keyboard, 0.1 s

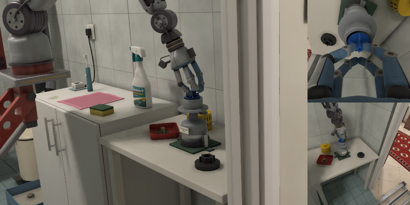R 116 323 1399, 35 93 -13, 49 -7 87, 11, tips 19 -11 146, 18 15 146, -18 4 146, -18 -7 146. Base. Camera 525, -2 25 97, 100 8 0

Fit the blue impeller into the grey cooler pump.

> f3 x11 thumb 0 1 -1 index 0 -2 -1 middle 0 -3 -2 ring 0 2 -2
